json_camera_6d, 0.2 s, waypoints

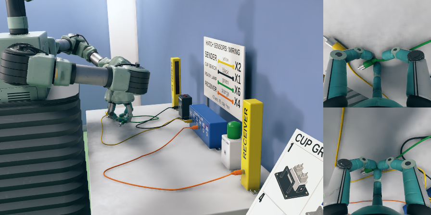R -156 62 1582, 5 95 30, 100 -6 3, 4, tips 0 -10 133, 8 5 132, -9 6 133. L -217 50 1801, 8 96 28, 99 -11 11, 23, tips 0 20 132, 17 -9 132, -16 -9 132. Base. Camera 530, -3 -96 -27
{"right": {"position": [-0.156, 0.062, 1.582], "rotation": [-0.047, -0.295, 0.954, 0.998, -0.060, 0.031], "gripper": 0.004, "thumb": [0.000, -0.010, 0.133], "index": [0.008, 0.005, 0.132], "middle": [-0.009, 0.006, 0.133]}, "left": {"position": [-0.217, 0.050, 1.801], "rotation": [-0.137, -0.267, 0.954, 0.988, -0.111, 0.111], "gripper": 0.023, "thumb": [0.000, 0.020, 0.132], "index": [0.017, -0.009, 0.132], "middle": [-0.016, -0.009, 0.132]}, "base": [0.000, 0.000, 0.000]}

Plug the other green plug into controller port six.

{"right": {"position": [-0.156, 0.062, 1.583], "rotation": [-0.047, -0.295, 0.954, 0.998, -0.060, 0.031], "gripper": 0.002, "thumb": [0.000, -0.009, 0.131], "index": [0.008, 0.005, 0.132], "middle": [-0.008, 0.004, 0.132]}, "left": {"position": [-0.217, 0.051, 1.802], "rotation": [-0.137, -0.266, 0.954, 0.988, -0.110, 0.112], "gripper": 0.015, "thumb": [0.000, 0.015, 0.132], "index": [0.013, -0.007, 0.133], "middle": [-0.012, -0.007, 0.133]}, "base": [0.000, 0.000, 0.000]}
